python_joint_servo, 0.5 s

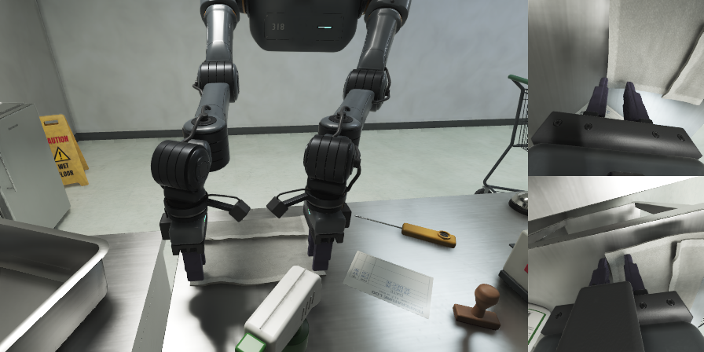R joints 46 -6 -3 40 23 -87 65, 658 -197 939, -1 1 -100, -99 -16 1, 28. L joints 41 -14 -16 46 3 -89 117, 616 29 939, 0 0 -100, -99 -16 0, 28. Torso joints 569. Base. Camera 1052 -48 1344, -88 -6 -47, -7 100 1
right.servo_j([0.810, -0.103, -0.055, 0.692, 0.395, -1.511, 1.126])
right.gripper.move(0.028)
left.servo_j([0.719, -0.248, -0.276, 0.797, 0.054, -1.552, 2.050])
left.gripper.move(0.028)
torso.move(0.569)
base.move(0.000, 0.000, 0.000)

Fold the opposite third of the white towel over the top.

right.servo_j([0.855, -0.109, -0.032, 0.604, 0.370, -1.460, 1.143])
left.servo_j([0.743, -0.251, -0.265, 0.747, 0.053, -1.522, 2.043])
